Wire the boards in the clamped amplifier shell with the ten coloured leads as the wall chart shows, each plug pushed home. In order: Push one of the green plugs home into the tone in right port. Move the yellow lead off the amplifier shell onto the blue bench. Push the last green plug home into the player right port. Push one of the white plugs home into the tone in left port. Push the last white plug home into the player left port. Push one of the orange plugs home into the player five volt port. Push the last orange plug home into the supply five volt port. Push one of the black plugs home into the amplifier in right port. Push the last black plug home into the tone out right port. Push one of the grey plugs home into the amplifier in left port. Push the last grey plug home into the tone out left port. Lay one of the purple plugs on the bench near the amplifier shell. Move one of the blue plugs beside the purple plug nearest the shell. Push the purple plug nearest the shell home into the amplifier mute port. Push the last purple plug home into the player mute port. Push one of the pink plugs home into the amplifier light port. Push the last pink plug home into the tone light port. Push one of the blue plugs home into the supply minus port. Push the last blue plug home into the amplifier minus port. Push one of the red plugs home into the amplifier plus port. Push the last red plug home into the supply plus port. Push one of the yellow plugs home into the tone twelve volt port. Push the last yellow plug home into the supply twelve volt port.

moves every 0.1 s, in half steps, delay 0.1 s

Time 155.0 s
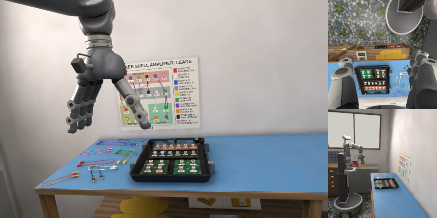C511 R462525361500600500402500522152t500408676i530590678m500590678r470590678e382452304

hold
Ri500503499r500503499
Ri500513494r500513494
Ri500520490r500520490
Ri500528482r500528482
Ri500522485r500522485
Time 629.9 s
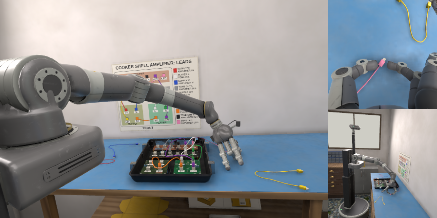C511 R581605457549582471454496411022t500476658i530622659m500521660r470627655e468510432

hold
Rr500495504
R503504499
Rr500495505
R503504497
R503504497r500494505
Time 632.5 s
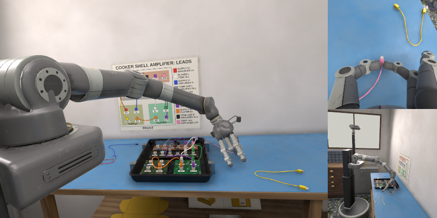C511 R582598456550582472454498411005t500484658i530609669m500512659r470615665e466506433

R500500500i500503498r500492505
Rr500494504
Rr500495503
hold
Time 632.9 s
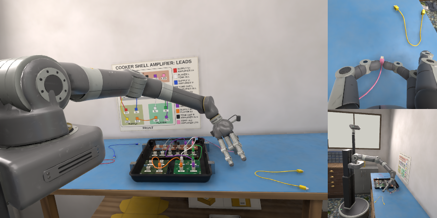C511 R582598456550582472454498411005t500483658i530607671m500512659r470606670e465505433

R496496501501500503500t500504498m500494497
R490488503504500508500t500505497i500499501m500493496r500496502
R479474505505502515500i500498501m500492496r500495502
R468460506508504524500i500498502r500495503
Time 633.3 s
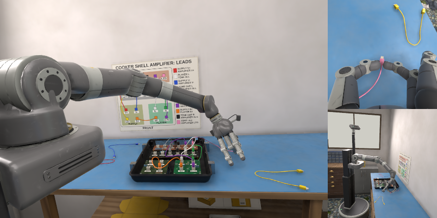C511 R581597457548583473454498411005t500484658i530611668m500512659r470602673e465503433

R452448511513504534500t500506497i500498501r500495502
R438438514516504544500t500507496i500497502m500490494
R422432517518506551500t500508496i500498501m500488494
R412434520521510554500t500509495m500486492
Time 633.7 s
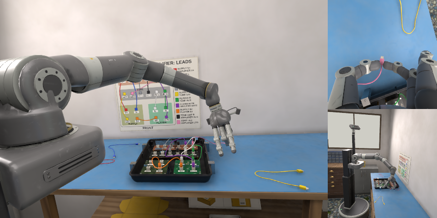C511 R570586459526594481453495412005t500484658i530606672m500511659r470595676e469486431

R404444521522512557500t500510494m500485491
R397454521522516557500t500511493m500484490
R395466522521522554500
R388478524523528550500
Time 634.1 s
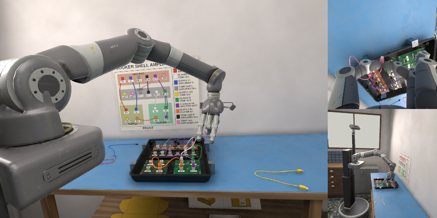C511 R548574464486599497448490415004t500484658i530603674m500511659r470595676e476470423

R383490525521534541500
R381498524518540534500
R379506525515546529500
R379514525512548521500
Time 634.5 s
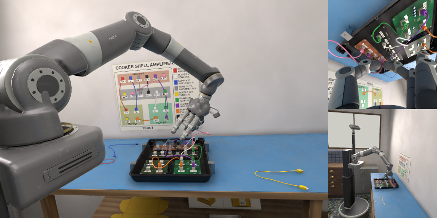C511 R522571470460590519432485429004t500484658i530603674m500511659r470595676e474458419

R386524522507546515500
R400534518505542510500
R421546515502532507500
R444554510501522504500
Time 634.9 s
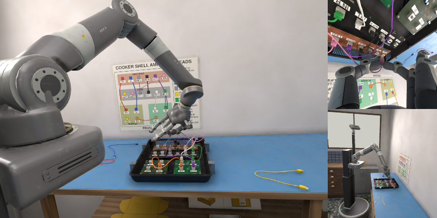C511 R497576476460583540413480455004t500484658i530603674m500511659r470595676e463448418

R464554506499512502500
R482548504
R491538501
R498526499t500508495m500488493r500499501
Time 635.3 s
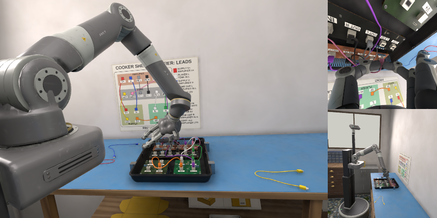C511 R488588478463582544409478465004t500484658i530603674m500511659r470595676e460452422

R500514500t500506497m500492497r500498501
R500508500r500499501
Rm500492496
hold
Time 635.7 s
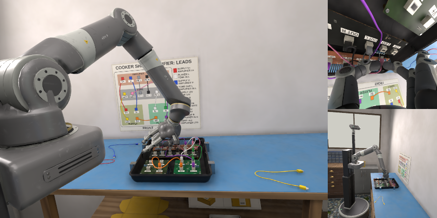C511 R488592478463582544409478465004t500484658i530603674m500511660r470594677e461455423

hold
R499506497501504496500
R499516497503506492500
R499516497
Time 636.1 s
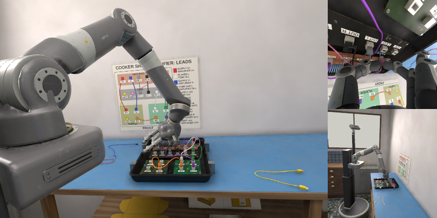C511 R488592477465582544408479466004t500484658i530603674m500511660r470594677e461454423

R499514497499500497500
R500508494494498494500t500507496m500491495r500500499
R501502492487496489500t500508496m500489494
R501498492483494488500t500509495m500487493
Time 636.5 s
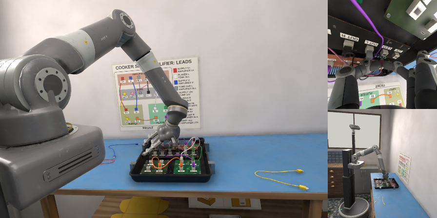C511 R488595477468584544407483467004t500484658i530603674m500512660r470594677e459455424

R503496492483492488500t500510495m500486492r500501500
R505496493486492486500t500509495m500487493
R502496494486492486500t500508496m500489494
R500496494486492486500t500509495m500487493
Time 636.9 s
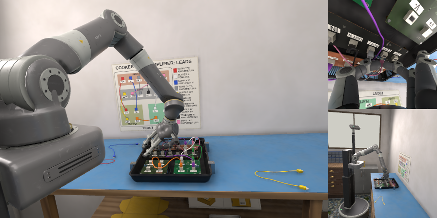C511 R488594475474591533408487463004t500484659i530603674m500512660r470595676e451454426

R500498494486494486500t500508495m500488493r500499500
R501500496491496490500t500507496m500490494
R501500498t500506496m500491495
hold
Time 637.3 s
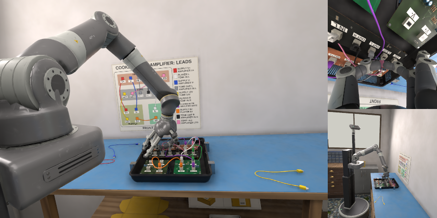C511 R489594474482596522409492459004t500484659i530603674m500512660r470594676e443454428

hold
Rr500501500
hold
hold
R499496502
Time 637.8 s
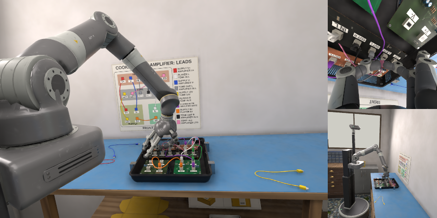C511 R489594474482596522409492459004t500484659i530603674m500512661r470595676e443454428

R499492504498504499500
R499484502497518501500
R498480499499536504500
R498486493499542504500t500507496m500490494
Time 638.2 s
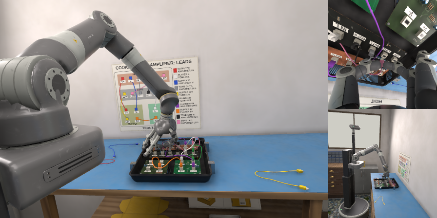C511 R489592474483596522407492465004t500484659i530603674m500512661r470595676e441453427

R498496489499544504500t500508496m500488494
R496502486499544504500t500509495m500487493
R497504484499540504500t500510494m500485491
R498502489499524502500t500511493m500483490
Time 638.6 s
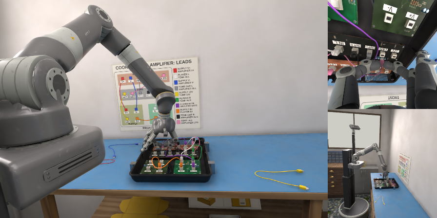C511 R488590472488596526401488498004t500484659i530603674m500512661r470595676e439449426

Rt500512493m500482489
Rt500509495m500486492r500499500
Rt500508495m500488493
Rt500507496m500489494
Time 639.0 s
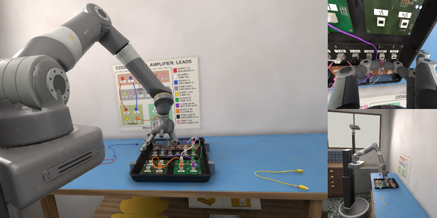C511 R488591471490596527401487509004t500484659i530603674m500512661r470594676e438448425

Rt500506496m500491495
hold
R500504500
R500508500r500501500
R499508502
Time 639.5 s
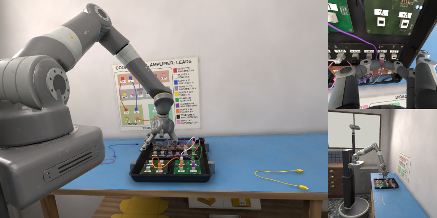C511 R488591471490596527401488509004t500484659i530603674m500512661r470594676e438448425

R499508502
R500508500t500507496m500490494
R500508500t500508495m500488493
Rt500509495m500486492
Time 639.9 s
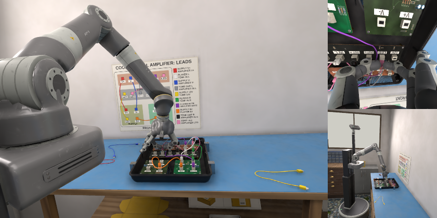C511 R488592471491596527401488509004t500484659i530603674m500512661r470595676e439449426

R500506500t500510494m500485491
Rt500511493m500483490
Rt500512493m500482489
hold
